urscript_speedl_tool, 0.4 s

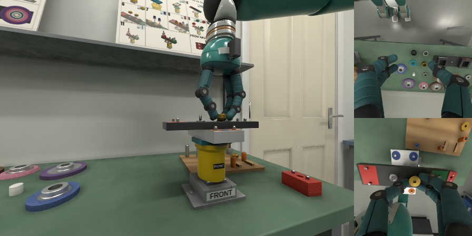R 93 -11 255, 0 100 1, 93 0 37, 16, tips 0 -16 145, 12 20 147, -12 15 146. L -268 -75 55, 1 100 1, -96 1 -27, 64, tips 0 41 145, 12 -40 147, -12 -40 147. Base. Head -18 0. Camera 158, 0 0 100, 100 0 0

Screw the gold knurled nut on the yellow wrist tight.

speedl(in_tool([-0.006, 0.001, 0.001, 0.01, 0.00, -2.05]), a=5) # right
rq_move(205) # right
set_thumb([0.000, -0.013, 0.001]) # right
set_index([0.000, 0.012, -0.001]) # right
set_middle([0.000, 0.013, 0.001]) # right
speedl(in_tool([0.000, 0.000, 0.000, 0.00, 0.00, 0.00]), a=5) # left
rq_move(126) # left
set_thumb([0.000, 0.000, 0.000]) # left
set_index([0.000, 0.000, 0.000]) # left
set_middle([0.000, 0.000, 0.000]) # left
set_base([0.000, 0.000, 0.000])
set_head([0.00, 0.00])
